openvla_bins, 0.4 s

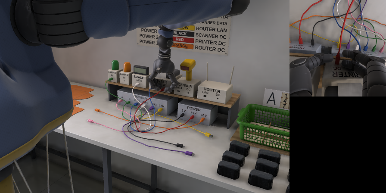R 93 -34 1541, -2 87 48, -89 -23 38, 22, tips 0 -23 159, 15 21 160, -15 21 160. Base. Camera 662, 0 -94 -35

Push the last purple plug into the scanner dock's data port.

121 117 112 128 128 128 34 128 129 127 128 128 128 128 128 128 128 128 128
